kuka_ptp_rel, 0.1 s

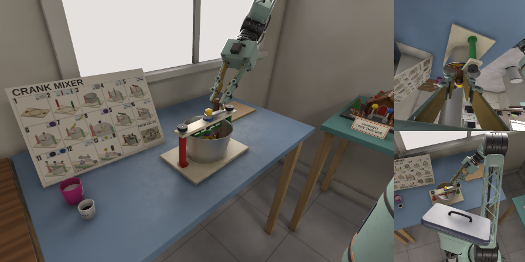R joints 0 45 109 44 67 25, 628 219 190, -42 63 -65, -84 -55 1, 25. Torso joints 150. Base. Camera -10 607 488, 78 -37 -51, -41 -91 3

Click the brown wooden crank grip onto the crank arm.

PTP_REL {A1 0.00, A2 0.14, A3 0.00, A4 0.04, A5 -0.10, A6 -0.10}
GRIP(15.7)
